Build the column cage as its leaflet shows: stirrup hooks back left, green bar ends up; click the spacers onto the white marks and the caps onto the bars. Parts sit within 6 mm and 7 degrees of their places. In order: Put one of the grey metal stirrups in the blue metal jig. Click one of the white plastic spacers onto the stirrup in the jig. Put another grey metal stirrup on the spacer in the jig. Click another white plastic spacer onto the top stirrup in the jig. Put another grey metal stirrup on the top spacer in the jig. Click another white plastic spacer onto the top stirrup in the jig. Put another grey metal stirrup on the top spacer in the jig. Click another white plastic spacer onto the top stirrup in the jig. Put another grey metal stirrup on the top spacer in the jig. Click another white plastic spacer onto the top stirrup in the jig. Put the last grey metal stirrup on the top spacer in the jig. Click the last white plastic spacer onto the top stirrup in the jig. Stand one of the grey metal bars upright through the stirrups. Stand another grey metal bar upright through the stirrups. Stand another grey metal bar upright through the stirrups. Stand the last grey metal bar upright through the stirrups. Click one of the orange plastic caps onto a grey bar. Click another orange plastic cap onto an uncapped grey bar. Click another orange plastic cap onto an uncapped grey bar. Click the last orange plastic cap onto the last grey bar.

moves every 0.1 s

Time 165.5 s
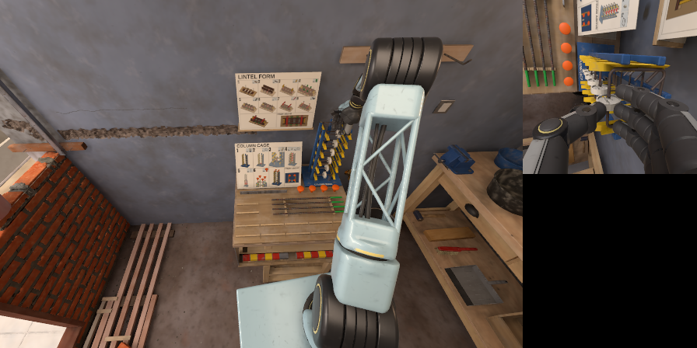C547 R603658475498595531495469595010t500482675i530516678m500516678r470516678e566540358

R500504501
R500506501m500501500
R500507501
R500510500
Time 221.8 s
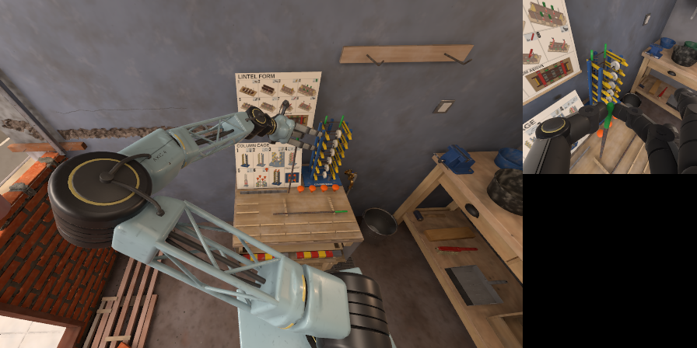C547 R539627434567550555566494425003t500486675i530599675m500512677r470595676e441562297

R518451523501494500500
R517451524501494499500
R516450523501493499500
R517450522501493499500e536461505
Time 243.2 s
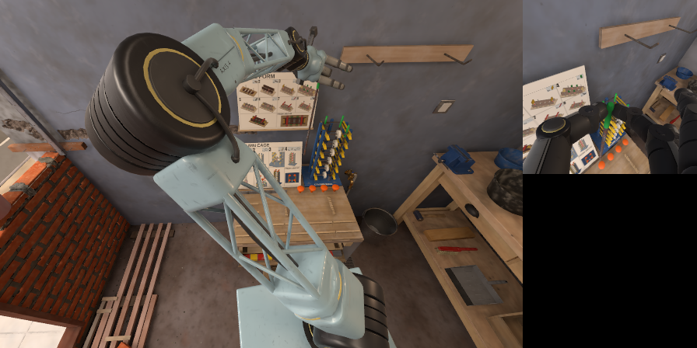C547 R556576455556547568579494439003t500486675i530600675m500512677r470595676e474529302

R518458523502499499500
R520461523502499499500
R523464521502500499500e524491517
R526468519502500499500e525492517
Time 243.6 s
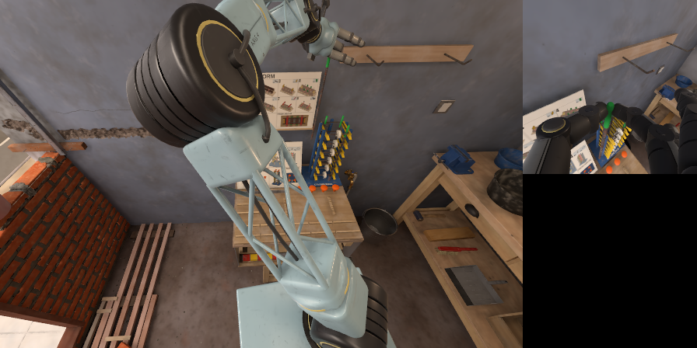C547 R564560465556545569579494439003t500486675i530600675m500512677r470595676e483525309

R528472518502500499500
R529476517502499499500
R529481515502499499500
R529485513502500499500
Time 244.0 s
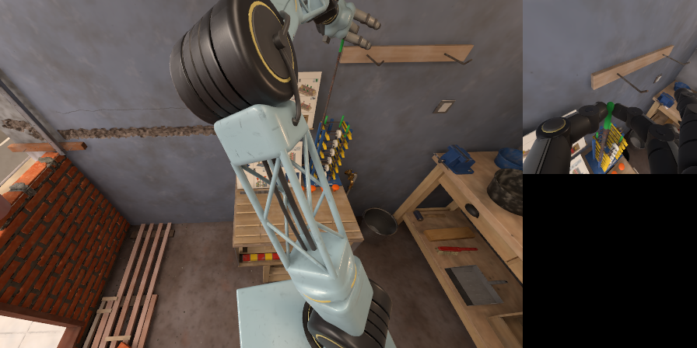C547 R576550472557543570579494439003t500486675i530600675m500512677r470595676e493522316

R528489511502500499500
R526492510
R523494507
R521496505501500499500
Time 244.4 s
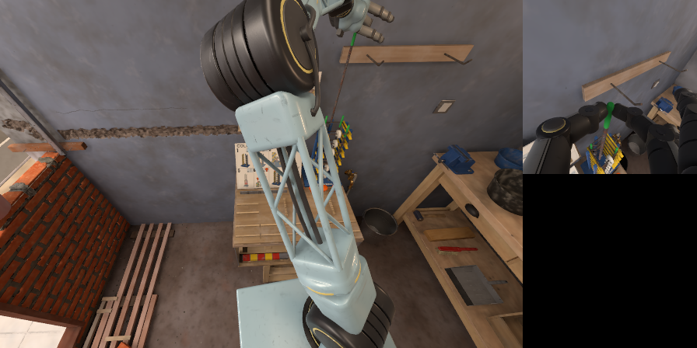C547 R587546477557542570579495439003t500486675i530600675m500512677r470595676e500522322

R515497504
R511498503
R508499502
R506500501501500500500
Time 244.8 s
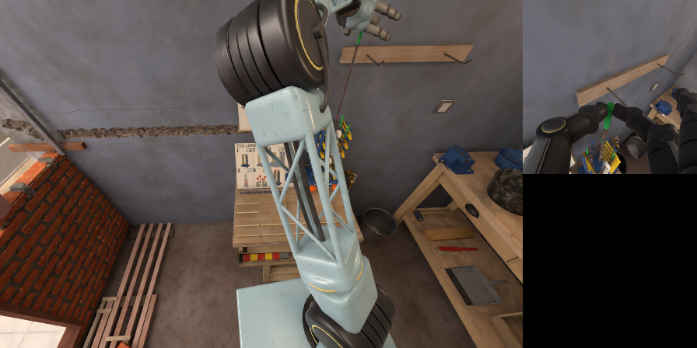C547 R592545478558541571579494439003t500486675i530600675m500512677r470595676e503522324

R503499500
R501499500
hold
hold
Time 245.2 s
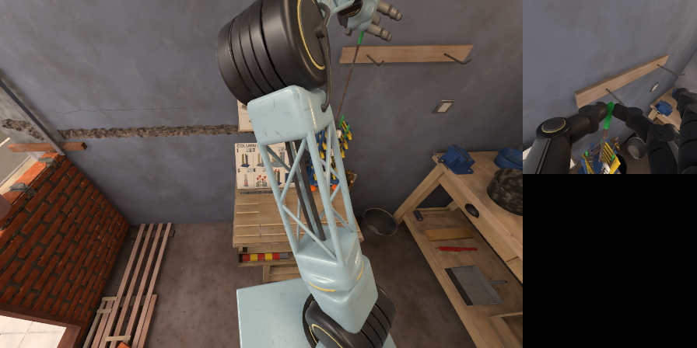C547 R593545478558541571579495439003t500486675i530600675m500512677r470595676e504522325

hold
R500500499
R501501500
R502504502
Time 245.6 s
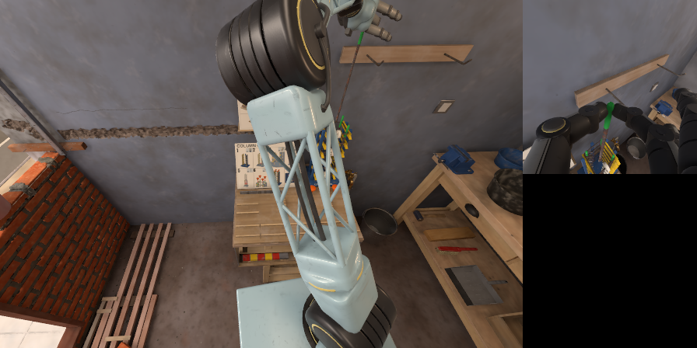C547 R593546479558541571579495439003t500486675i530600675m500512677r470595676e504522325

R502508503
R503514504500499499500
R504520504
R505529504
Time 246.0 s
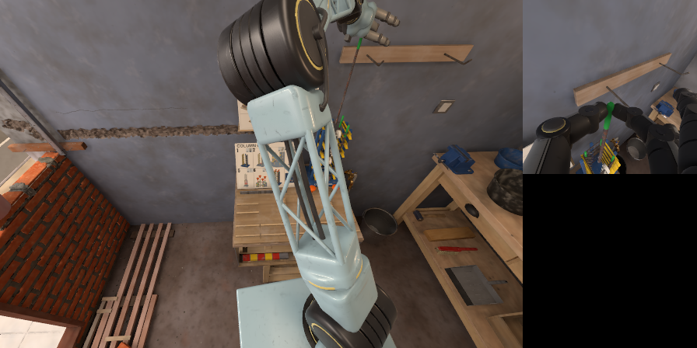C547 R594551480557540571579494440003t500486675i530600675m500512677r470595676e504523327

R504536505
R503544505
R503550504
R503554503
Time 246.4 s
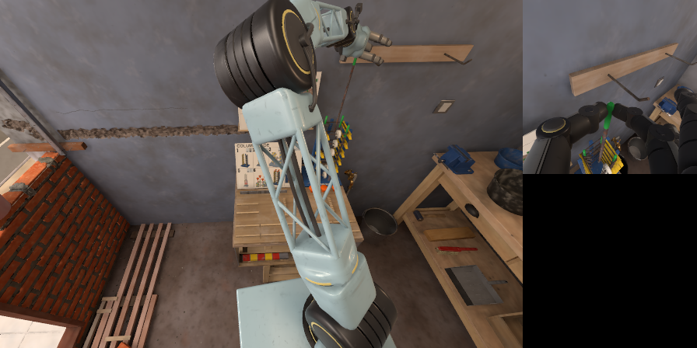C547 R596569482557540571579494440003t500486675i530600675m500512677r470595676e501527332

R503556503
R502558502499500500500t500531483m500454468
R501559502499500501500
R500558501499500501500
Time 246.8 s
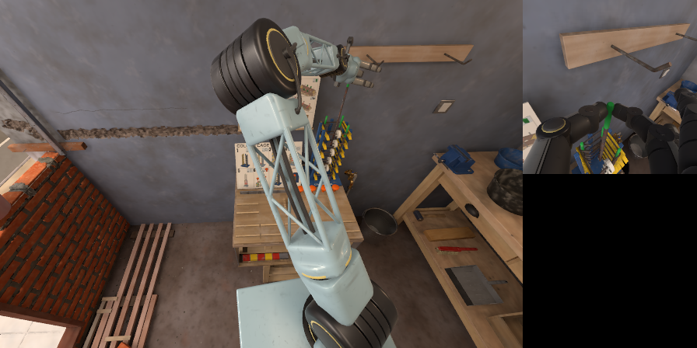C547 R597593483557541571579494440003t500486675i530600675m500512677r470595676e497534340

R500558500498500501500
R498557500498500502500
R497557500498500502500
R497555499497500502500
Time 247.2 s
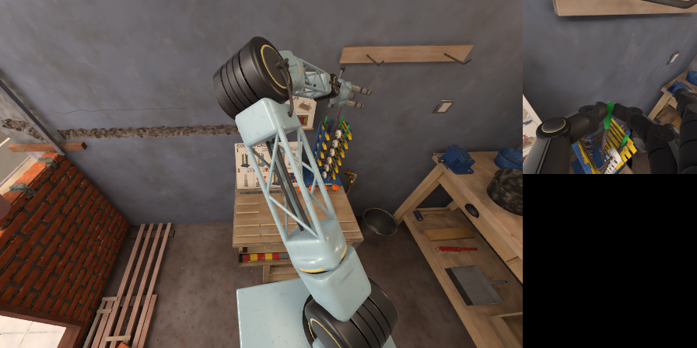C547 R596614484557543570579494440003t500486675i530600675m500512677r470595676e495542348

R497551499497500502500
R498543499497500502500
R498537499
R498528499498500501500
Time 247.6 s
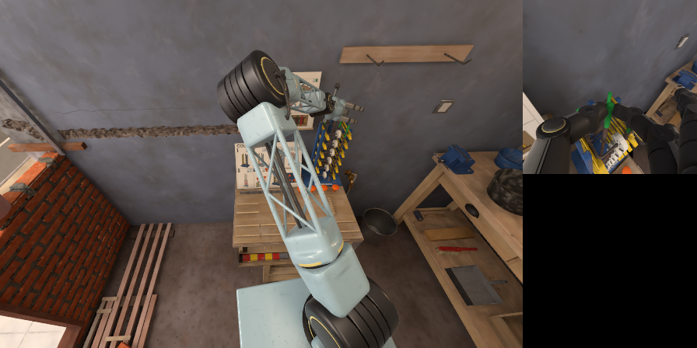C547 R595636484556547568580493440003t500486675i530600675m500512677r470595676e495549355

R498521499
R499512499499500501500
R500507499
hold
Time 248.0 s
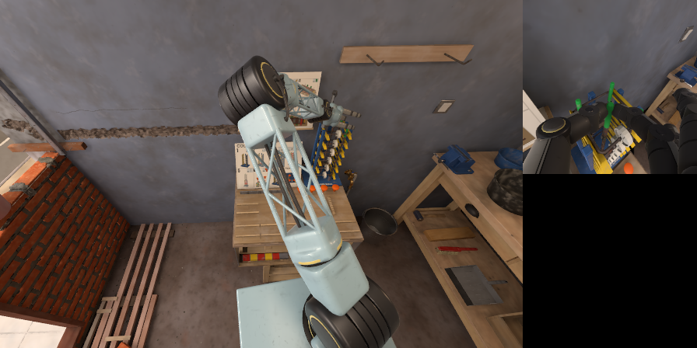C547 R595643483555549567579493440003t500486675i530600675m500512677r470595676e495552357

hold
hold
hold
R499499499
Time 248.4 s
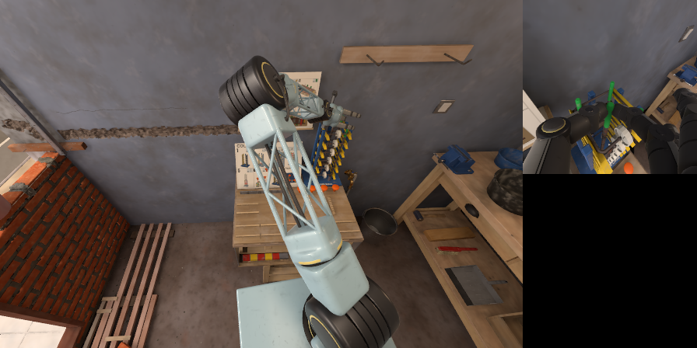C547 R595643483555549567580493440003t500486675i530600675m500512677r470595676e495552357

R498499498499500501500
R497499496
R496499495498500502500
R495501495498500502500
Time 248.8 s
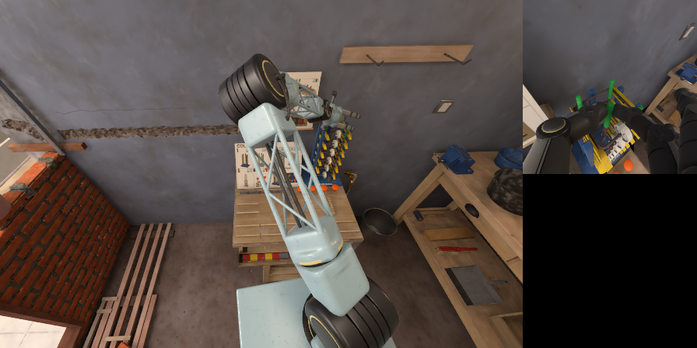C547 R594643482555550567580494440003t500486675i530600675m500512677r470595676e496550356

R495502495498500502500
R495505495498500502500
R495505496498500502500
R497506497
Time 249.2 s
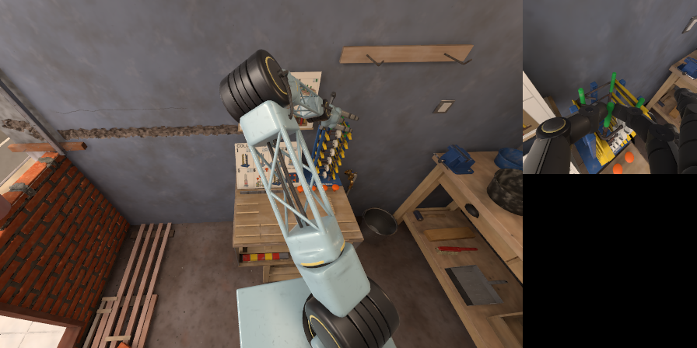C547 R592645480553554565580494440003t500486675i530600675m500512677r470595676e497548355

R499506498499500501500
R500506498
R500505499
R500504499
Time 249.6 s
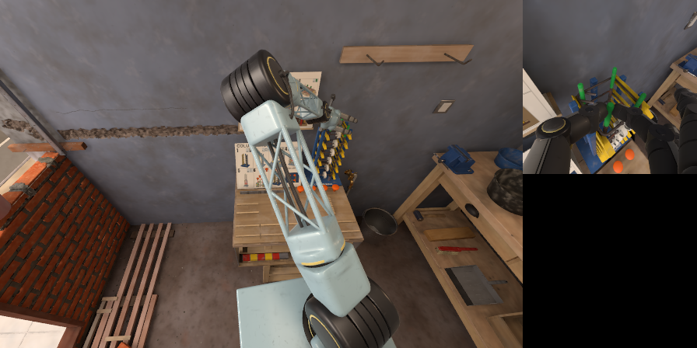C547 R591648480553555565580494440003t500486675i530600675m500512677r470595676e497549355

R499503500
hold
hold
hold
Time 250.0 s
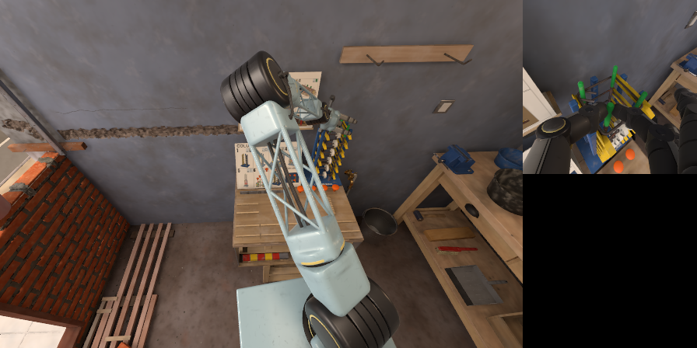C547 R591649480553555565580494440003t500486675i530600675m500512677r470595676e497549356

R499507497502500499500
R498516496503500498500e482519506
R496522495503500497500e478525508
R496520497503500497500t500524488m500463478
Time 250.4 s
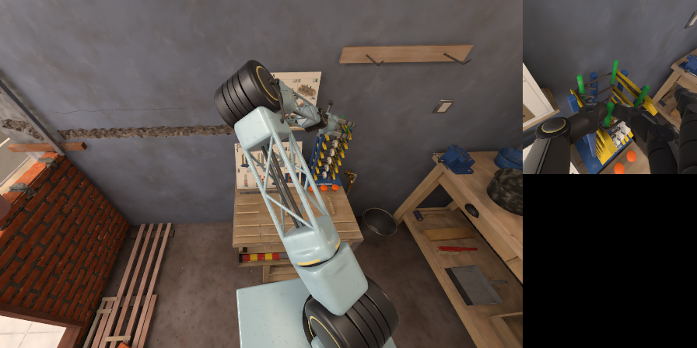C547 R590654479554552566580494440003t500486675i530600675m500512677r470595676e492555357

R499512497t500508497m500486495
Rt500499500m500499500
Rm500501500
Rt500500499
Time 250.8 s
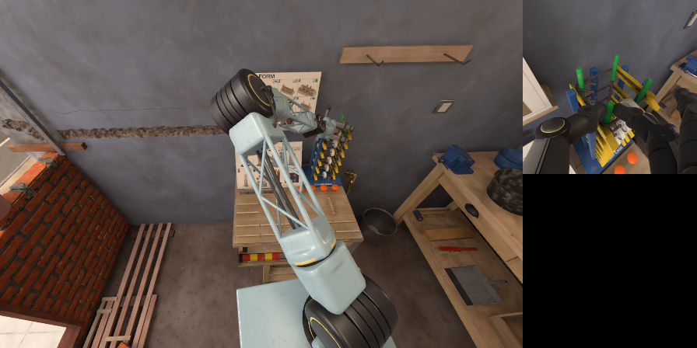C547 R590657478555550567580494440007t500483676i530600675m500514678r470595676e489559359

Rt500500499m500500499
Rt500498499m500502499
Rt500494500i500508495m500506499r500510495
Rt500493500i500514491m500507499r500516491
Rt500496501i500515490m500504501r500517490
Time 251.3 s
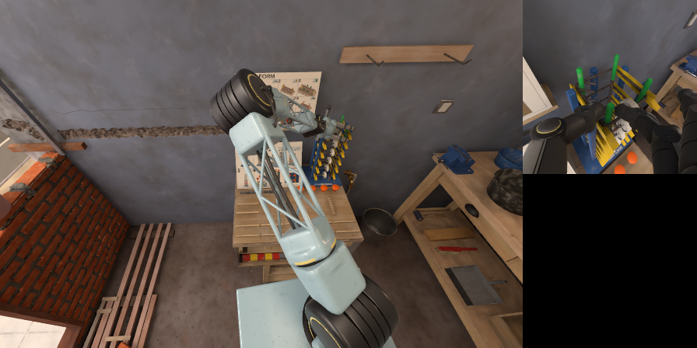C547 R590657478555550567580494440016t500479675i530606671m500519677r470603672e489559359

Ri500515489r500515490
Ri500512490m500500501r500512492
Ri500509493r500509493
Rr500507494
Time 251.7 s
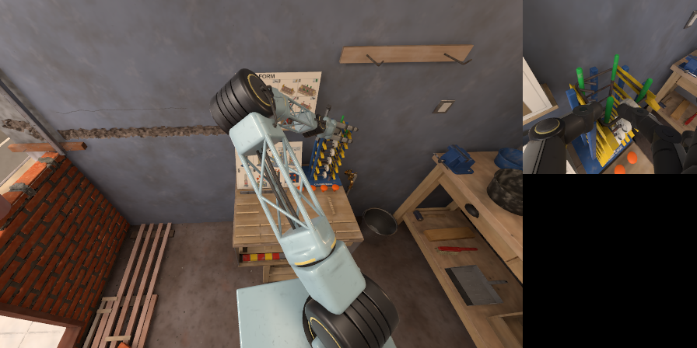C547 R590657478555550567580494440020t500478676i530622659m500520678r470620661e489559359

Ri500503498r500505496
R500498499
R495490493
R491482486t500499500m500501500
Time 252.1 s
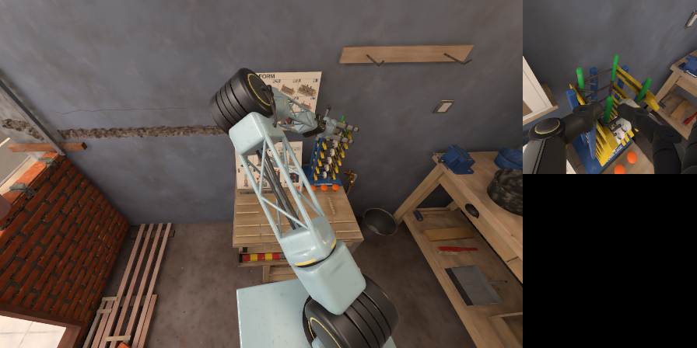C547 R589656477555550567580494440020t500478676i530625657m500520678r470625657e488557357

R493480481498498501500t500495500m500505500
R499486479496495502500t500492500m500508500
R508492477494492503500t500489500m500511500e540455481
R512495474492491503500t500488500m500511500e549454481
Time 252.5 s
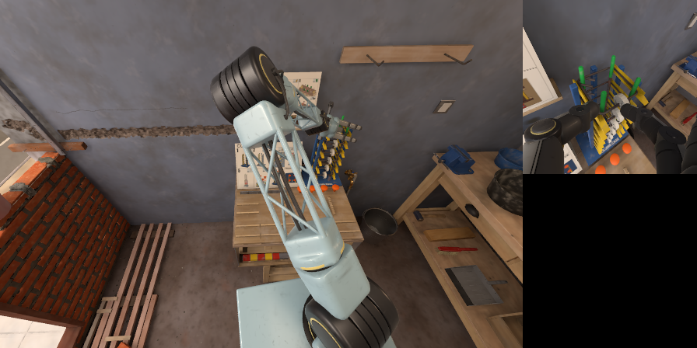C547 R588650470551553568582493444030t500473676i530625657m500526678r470625657e496544349

R512496471491490504500t500490500m500509500e557455479
R512496472492489504500e561457477
R513498473492489504500e560463477
R513499476492490503500e556470479
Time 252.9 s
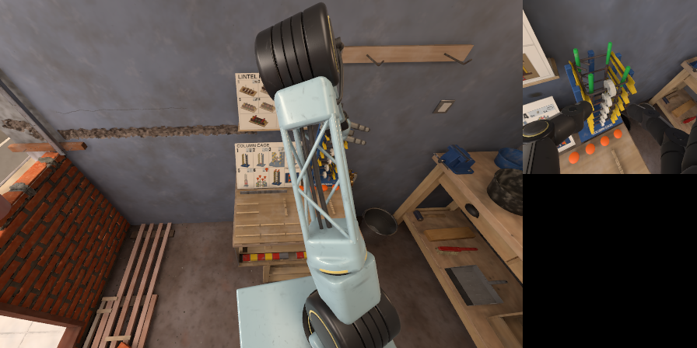C547 R592649457537564568591491459051t500462676i530625657m500536678r470625657e517527341

R512502477492490502500e553476480
R514506477493490501500e549482484
R516512476493489500500e543488489
R516523479493488498500
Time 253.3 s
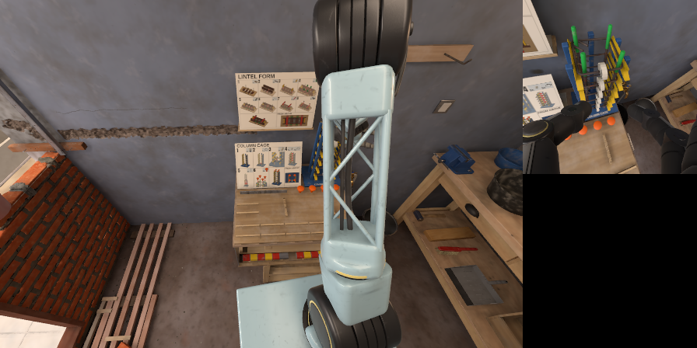C547 R598652448527571565596488473052t500461676i530625657m500536678r470625657e535520335

R515534484494488496500
R514543492497490496500
R513548498499492496500
R513549500499493496500e493537546
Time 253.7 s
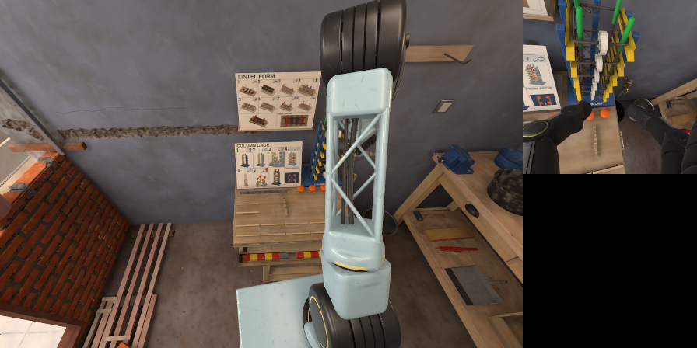C547 R604668444521573565598482488052t500461676i530625657m500536678r470625657e538528346

R512549501499492498500e499538543
R513548501499492500500e511536539
R513548501499493503500e523535534
R514547501498493505500e531533530
